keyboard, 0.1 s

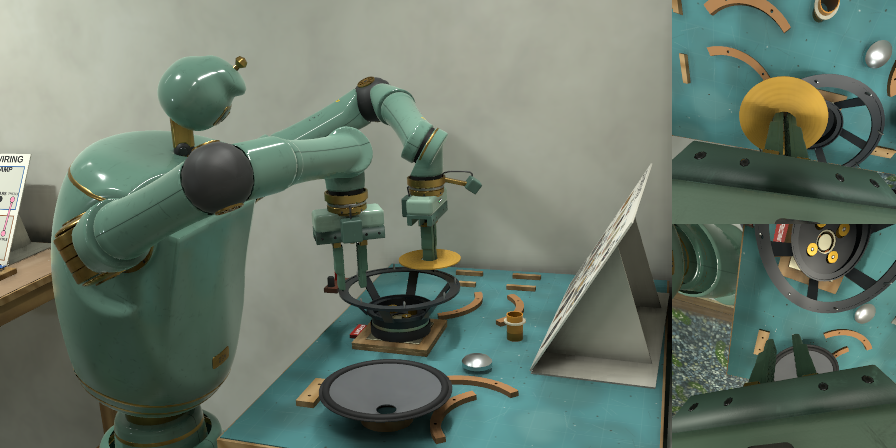R -4 451 1273, 0 100 0, 99 0 14, 24. L 143 478 1457, 1 100 0, -37 0 -93, 5. Base. Camera 616, -2 27 96, 100 7 0

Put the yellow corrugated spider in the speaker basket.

L> a14 f9 s12 z4
